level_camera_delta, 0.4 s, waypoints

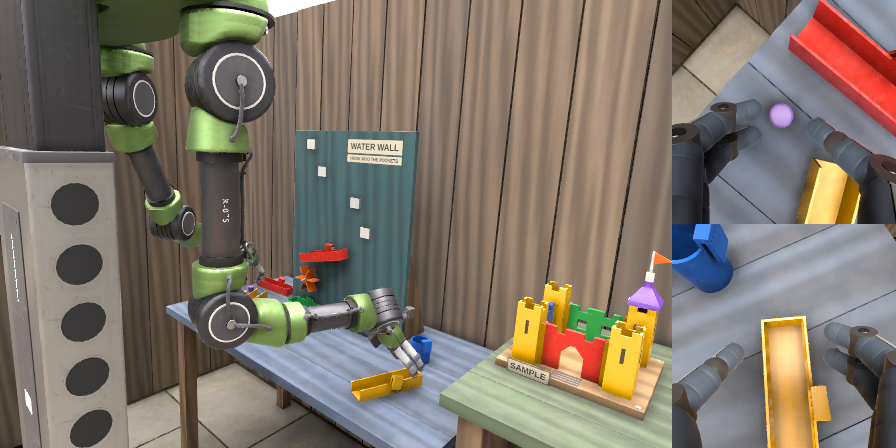R 195 526 981, 51 82 26, 45 0 -89, 63, tips 0 -41 146, 12 39 146, -12 40 147. L -315 537 1609, 5 91 42, 99 0 -12, 35, tips 0 27 145, 12 -26 147, -12 -26 147. Base. Camera 588, 1 18 98, 100 -4 0

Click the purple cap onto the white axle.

R500500500500500500501t500500500i500500500m500501500 L500530507500500500501t500500499i500500500m500500499 B500500500
